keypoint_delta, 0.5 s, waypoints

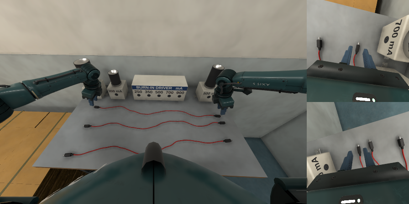R 373 434 360, 34 94 -3, -8 0 -100, 32. L -356 434 426, -34 94 3, 8 0 100, 32. Base. Head 0 46. Camera 495, 0 72 70, 100 0 0

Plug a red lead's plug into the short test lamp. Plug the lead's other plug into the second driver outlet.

R501545498500501500499501500 L502544502500499499498498499 B500500500
